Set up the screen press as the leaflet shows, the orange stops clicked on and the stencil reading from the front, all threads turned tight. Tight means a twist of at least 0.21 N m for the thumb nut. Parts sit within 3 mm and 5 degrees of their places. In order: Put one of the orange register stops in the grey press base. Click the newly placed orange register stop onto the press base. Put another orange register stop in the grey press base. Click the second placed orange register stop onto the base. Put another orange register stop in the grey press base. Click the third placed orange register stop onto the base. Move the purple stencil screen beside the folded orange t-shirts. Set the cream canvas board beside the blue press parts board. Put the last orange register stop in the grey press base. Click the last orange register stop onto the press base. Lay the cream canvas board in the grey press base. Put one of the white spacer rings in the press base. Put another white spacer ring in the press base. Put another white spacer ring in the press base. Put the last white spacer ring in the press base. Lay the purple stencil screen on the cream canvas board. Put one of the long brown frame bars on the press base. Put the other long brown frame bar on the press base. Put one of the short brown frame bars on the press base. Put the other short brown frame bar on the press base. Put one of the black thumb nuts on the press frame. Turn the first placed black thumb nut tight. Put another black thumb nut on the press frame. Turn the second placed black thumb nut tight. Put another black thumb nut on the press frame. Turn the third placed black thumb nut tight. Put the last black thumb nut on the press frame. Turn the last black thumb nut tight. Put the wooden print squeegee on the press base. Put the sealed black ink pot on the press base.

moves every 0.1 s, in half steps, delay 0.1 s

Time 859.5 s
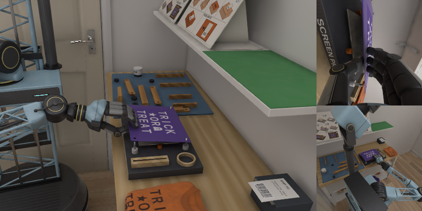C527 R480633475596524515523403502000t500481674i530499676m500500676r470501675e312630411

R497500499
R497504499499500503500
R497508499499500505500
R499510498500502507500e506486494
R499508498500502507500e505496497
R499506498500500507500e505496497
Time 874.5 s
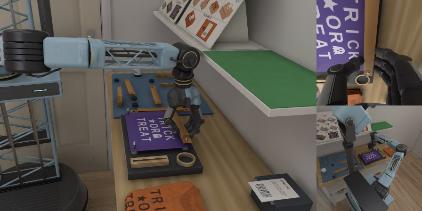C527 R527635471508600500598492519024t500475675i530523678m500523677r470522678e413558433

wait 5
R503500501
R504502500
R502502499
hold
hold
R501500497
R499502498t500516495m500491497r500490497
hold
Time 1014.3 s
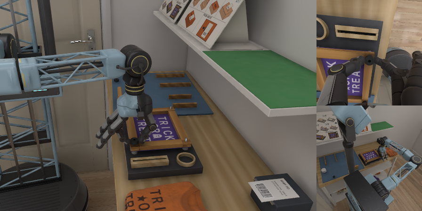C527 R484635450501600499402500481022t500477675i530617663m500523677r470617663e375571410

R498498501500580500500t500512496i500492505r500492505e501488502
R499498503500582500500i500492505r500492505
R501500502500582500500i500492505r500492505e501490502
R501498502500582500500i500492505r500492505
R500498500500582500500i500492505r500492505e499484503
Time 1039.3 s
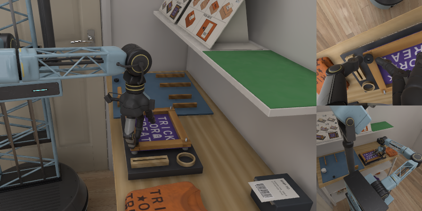C527 R484634451501600499517501598034t500470676i530625656m500528678r470619662e375562411

R500502500500418500500m500495500
R499504498501430502500t500502499m500499499e501516497
R498500501500462500500t500505498i500497503m500493498r500504496
Rt500509496i500493506m500487495r500501500
Rt500512496i500493506m500482494r500496503
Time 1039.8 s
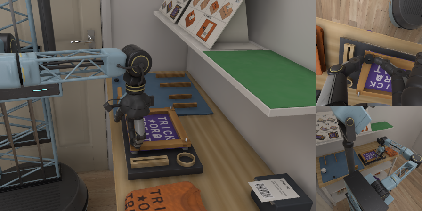C527 R484635450501600499462501593025t500474676i530624657m500523677r470618662e375566410

Rt500513495i500492506m500482493r500494505
Ri500492506m500482493r500492506
Rt500514495i500492506m500481493r500492505
Ri500492505r500494504
R500496500t500515495i500492505m500480492r500494504
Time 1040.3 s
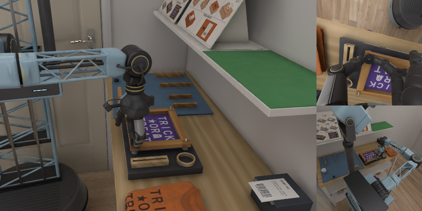C527 R484635450501600499463502593023t500475675i530612667m500522677r470609669e375566410

Ri500492505r500493504
Ri500492505r500495503
Ri500492505m500479492
R501496502500502500500t500514495i500494503m500480492r500497501
R500496500500528500500e504494502
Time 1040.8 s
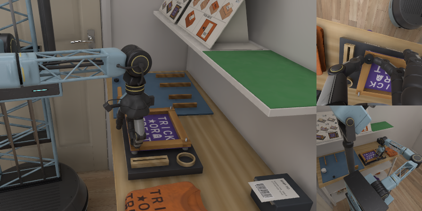C527 R484635450501600499463501593022t500476675i530600674m500522677r470603673e375566410

R500496500500560500500e501490502
R500496500500580500500i500497501m500481493r500496502e499484503
R500496500500584500500e499484503
R500496500500582500500
R500498500500582500500e500480504
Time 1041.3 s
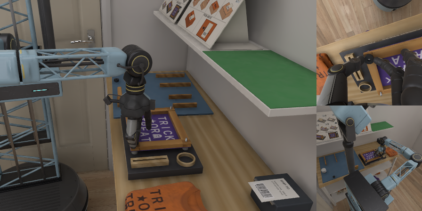C527 R484635450500600499523501597023t500476675i530596676m500522677r470597676e375563411

R500496500500584500500e499486503
R500496500500584500500t500513496i500499500m500482493r500498500
R500498500500582500500e500480504
R501496502500582500500
R500498500500582500500t500513496m500483494e498482504
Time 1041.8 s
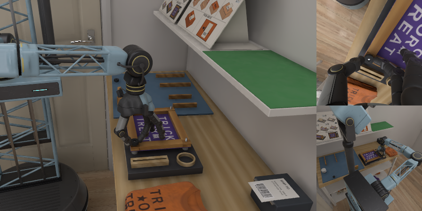C527 R484635450500600498584501554023t500475676i530594676m500521677r470594676e375558412

R500498500499582498500t500512496m500484494
R500498500499582498500m500485495e499480505
R501498502500584500500
R501498502502584499500t500511496m500486495e499480505
R501498502502578499500
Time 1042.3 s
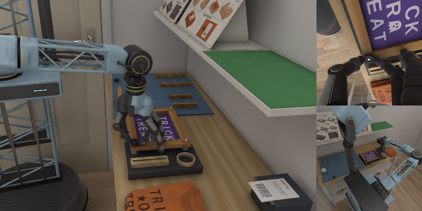C527 R484635450500600498598500479023t500475676i530594676m500521677r470594676e375552414

R501498502502564499500m500487495e500484504
R501498502500554500500
R501498502499548498500t500510497e500488504
R501498502499546498500
R503498501500548500500
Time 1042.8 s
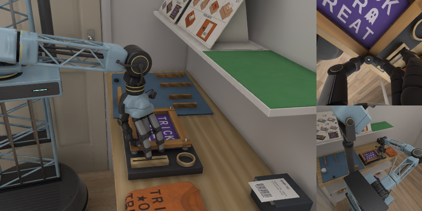C527 R484635450500600498572499430023t500475676i530594676m500521677r470594676e375547415

R503496501500548500500e503486505
R503496501500548500500
R501498502502546499500
R501498502500546500500m500488496e499486505
R503498501499548498500
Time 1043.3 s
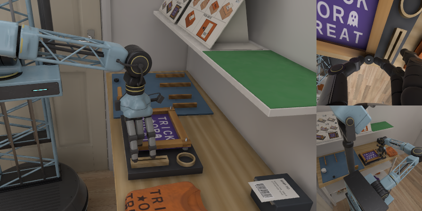C527 R483635450500600499534499406023t500475676i530594676m500522677r470594676e375543417

R503498501499548498500e502484508
R503498501500548500500
R503498501500548500500m500488496e501486506
R503498501500548500500t500509497
R502498499500548500500m500489496
